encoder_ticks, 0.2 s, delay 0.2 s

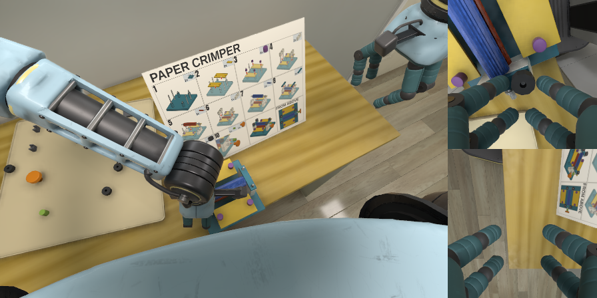R joints 101 91 -76 130 106 -109 28, 323 -343 305, 0 0 -100, 97 24 0, 40, tips 19 -28 131, 19 28 131, -19 28 131, -19 -28 132. L joints 106 6 -118 130 -92 64 -71, 231 18 99, 1 8 -100, -98 20 0, 26, tips 19 21 131, 19 -21 131, -19 -11 129, -19 11 128. Torso joints 761. Base. Head -13 63. Camera 114 -16 601, 44 -10 -89, -22 -98 0
3193,3084,1186,3531,3258,808,2366,40,19,-28,131,19,28,131,-19,28,131,-19,-28,132,3257,2116,705,3530,997,2778,1237,26,19,21,131,19,-21,131,-19,-11,129,-19,11,128,761,0,0,2048,1904,2766

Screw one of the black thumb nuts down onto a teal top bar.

3191,3087,1184,3534,3255,812,2365,40,19,-28,131,19,28,131,-19,28,131,-19,-28,132,3227,2129,716,3530,1018,2762,1919,29,19,22,131,19,-24,130,-19,-21,131,-19,22,131,764,0,0,2048,1904,2766
